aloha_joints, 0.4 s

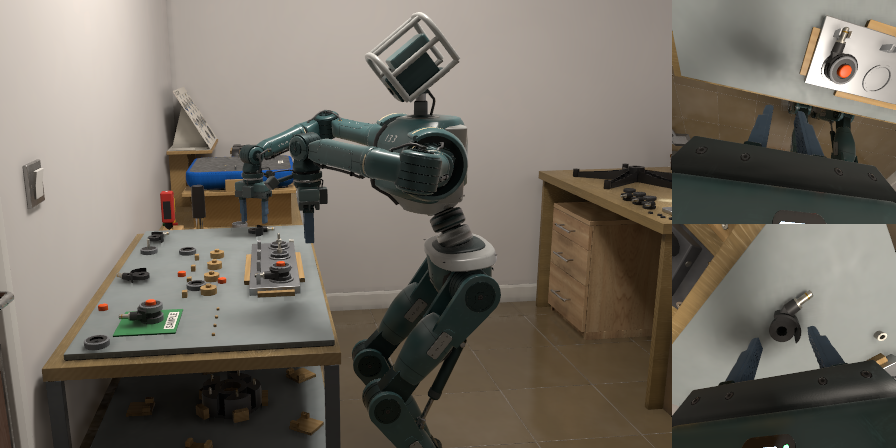R joints 102 54 -115 90 -82 75 152, 500 -323 69, 0 1 -100, -88 47 0, 65. L joints 111 74 -101 122 -79 95 49, 360 310 172, -1 0 -100, 0 -100 0, 31. Torso joints 341. Base. Camera 448 1873 585, -9 -97 -24, -99 10 -2
[1.944, 1.288, -1.761, 2.138, -1.387, 1.664, 0.849, 0.28, 1.788, 0.936, -2.005, 1.565, -1.433, 1.309, 2.647, 0.59, 0.341, 0.000, 0.000, 0.000]

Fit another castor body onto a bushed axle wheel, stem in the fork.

[1.944, 1.289, -1.760, 2.132, -1.379, 1.664, 0.843, 0.28, 1.791, 0.933, -2.041, 1.569, -1.433, 1.273, 2.644, 0.59, 0.340, 0.000, 0.000, 0.000]
